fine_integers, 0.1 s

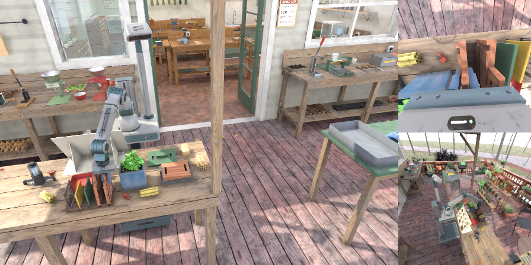R 684 -92 134, 1 -5 -100, 0 -100 5, 16. Base. Camera 1790 224 1034, -85 16 -51, 20 98 -3
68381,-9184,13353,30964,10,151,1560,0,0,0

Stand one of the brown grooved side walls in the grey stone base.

68310,-9233,14090,30948,13,141,0,-1,0,1
